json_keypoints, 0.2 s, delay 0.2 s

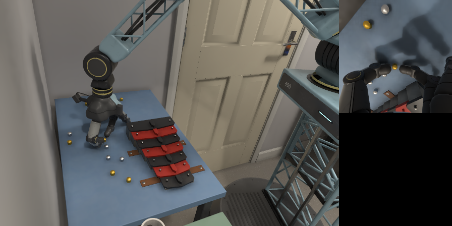R 820 0 9, 0 0 -100, -43 -90 0, 18, tips 0 -22 158, 30 125 157, 0 19 160, -30 121 160. Camera 743 665 555, -17 -83 -54, -99 13 11
{"arm": {"points": [819.7, 0.1, 129.2, 828.4, 17.5, 9.3, 811.9, -17.3, 9.2], "thumb": [0.0, -22.5, 157.6], "index": [30.3, 124.8, 156.6], "middle": [0.0, 19.3, 160.0], "ring": [-30.3, 120.9, 160.5]}}

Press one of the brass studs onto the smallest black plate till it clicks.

{"arm": {"points": [819.5, 0.2, 128.3, 825.4, 11.3, 8.3, 814.9, -10.9, 8.2], "thumb": [0.0, -16.6, 157.6], "index": [30.3, 125.0, 156.4], "middle": [0.0, 10.8, 160.0], "ring": [-30.3, 125.2, 157.3]}}
